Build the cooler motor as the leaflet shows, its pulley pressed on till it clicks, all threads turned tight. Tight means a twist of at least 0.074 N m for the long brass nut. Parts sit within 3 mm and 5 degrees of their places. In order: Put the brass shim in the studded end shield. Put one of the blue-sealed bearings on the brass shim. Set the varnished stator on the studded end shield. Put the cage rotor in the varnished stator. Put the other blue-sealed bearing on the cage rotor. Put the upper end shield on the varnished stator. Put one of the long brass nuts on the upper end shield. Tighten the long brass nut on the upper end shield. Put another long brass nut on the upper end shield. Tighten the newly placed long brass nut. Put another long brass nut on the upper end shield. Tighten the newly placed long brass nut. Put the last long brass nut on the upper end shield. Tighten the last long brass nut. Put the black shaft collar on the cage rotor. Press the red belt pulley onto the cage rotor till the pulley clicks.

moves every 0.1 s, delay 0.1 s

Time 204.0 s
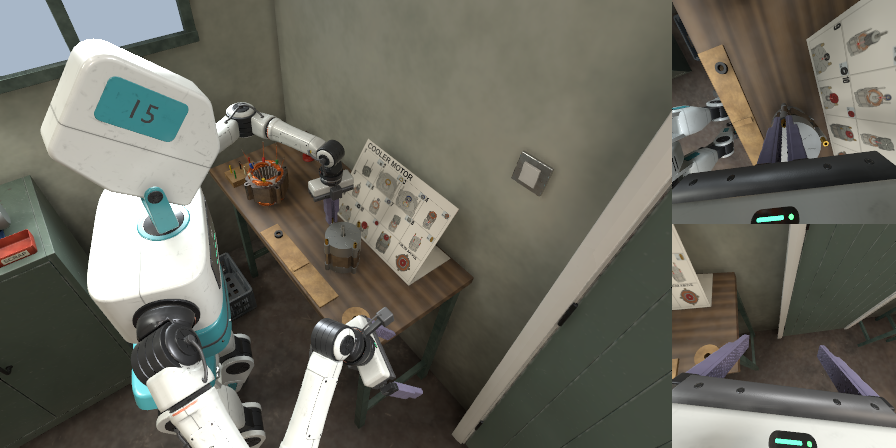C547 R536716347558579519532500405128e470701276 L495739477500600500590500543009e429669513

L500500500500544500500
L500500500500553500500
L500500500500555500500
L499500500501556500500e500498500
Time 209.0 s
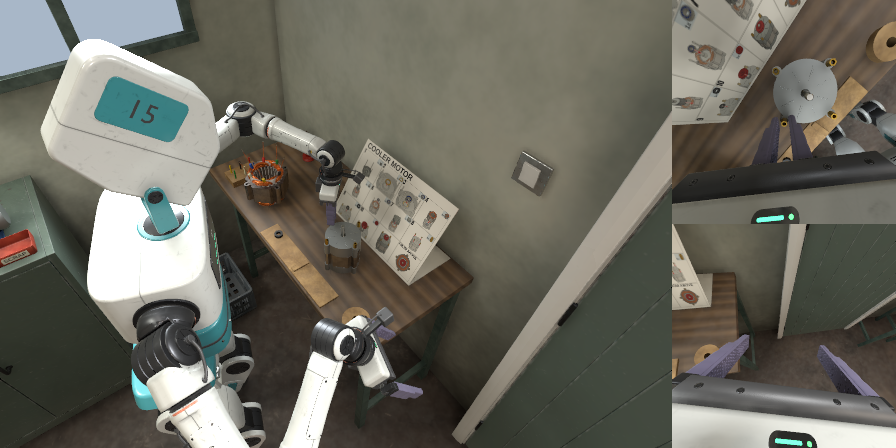C547 R536716347558579519532500405128e470701276 L495739477500600500494500400018e430668513

L500500500500445500500
L500500500500445500500
L500500500500444500500
L500500500500444500500e500499500
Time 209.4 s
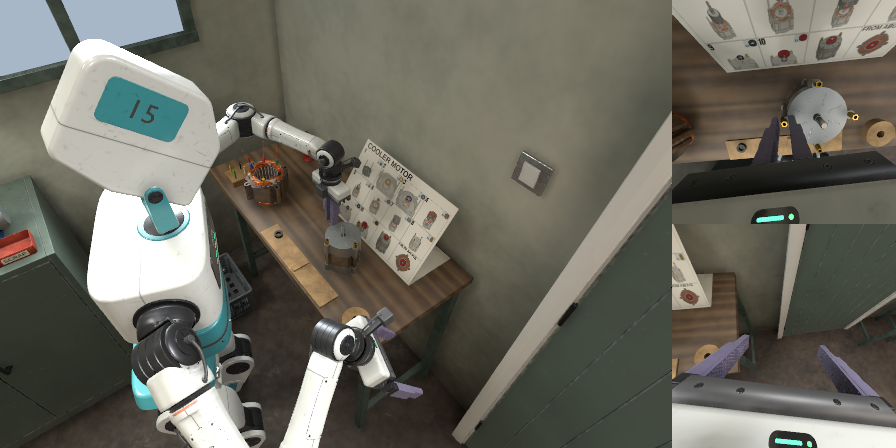C547 R536716347558579519532500405128e470701276 L495739477500600500562500422018e429669513

L500500500500444500500
L500500500500445500500
L500501500500447500500
L500500500500456500500
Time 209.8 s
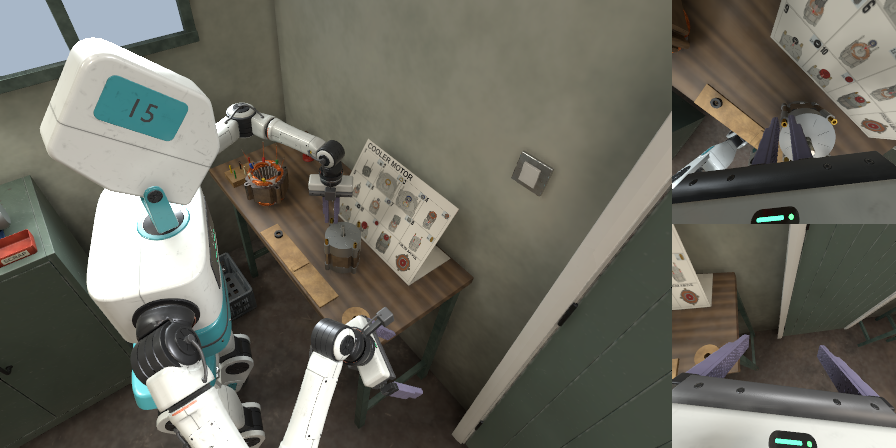C547 R536716347558579519532500405128e470701276 L495740477500600500600500504018e429669513

L500500500500468500500e501496500
L500500500500483500500
hold
L500499500500499500500
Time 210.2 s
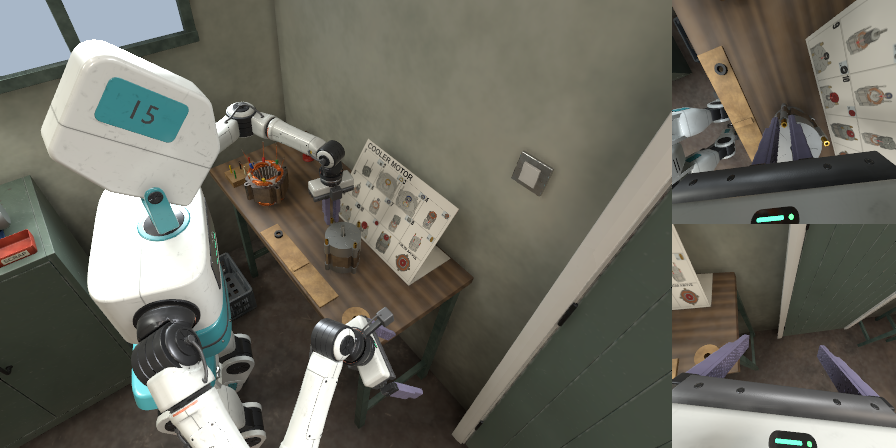C547 R536716347558579519532500405128e470701276 L495740477500600500591500542018e429668513

L500500500500500500482
hold
hold
hold
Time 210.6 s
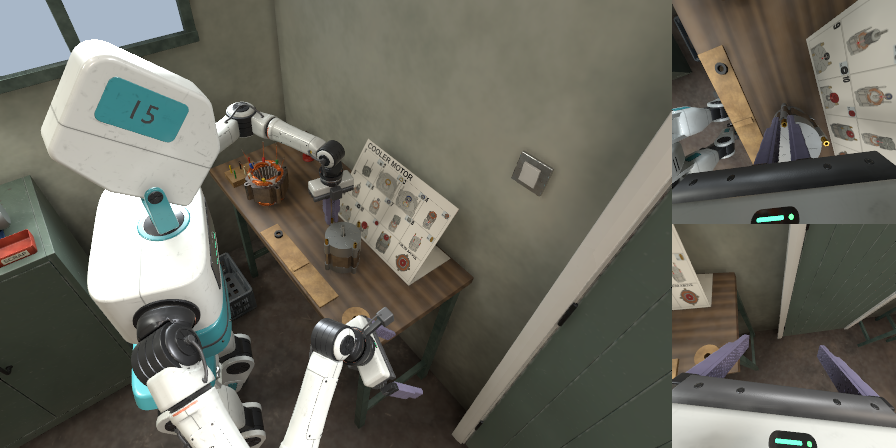C547 R536716347558579519532500405128e470701276 L495740477500600500591500542009e429668513

hold
L500500500
L500500500500504500500
L500500500500523500500
L500500500500544500500
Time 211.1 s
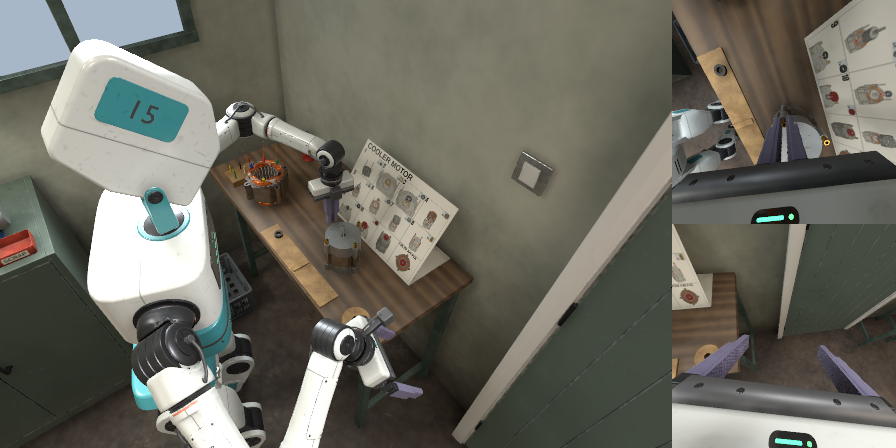C547 R536716347558579519532500405128e470701276 L495740477500600500593500536009e429668513

L500500500500554500500
L500500500500555500500
L499500500500555500500
L499500500500556500500
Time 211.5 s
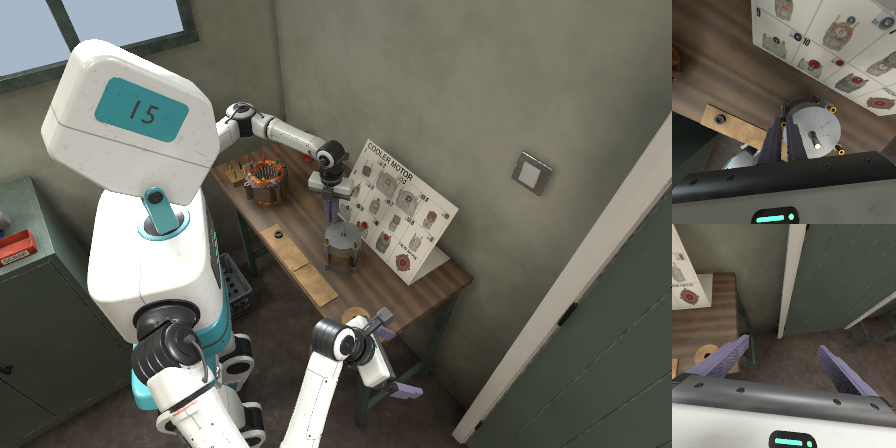C547 R536716347558579519532500405128e470701276 L495740477500600500591500459009e429669513

L499500500500556500500e500498500
L499500500500556500500
L499500500501555500500
L499500500501555500500
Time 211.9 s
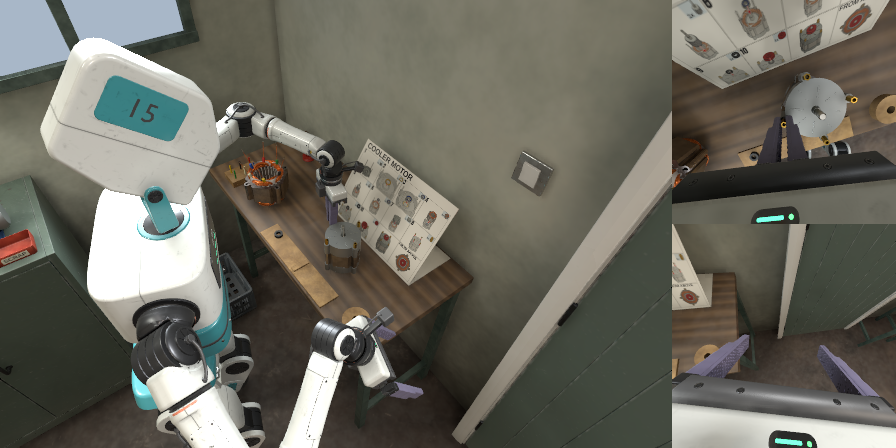C547 R536716347558579519532500405128e470701276 L495740477500600500530500405009e429668513

L499500501500556501500
L499500501500556501500e501496500
L499500501501556501500
L499500501501555500500
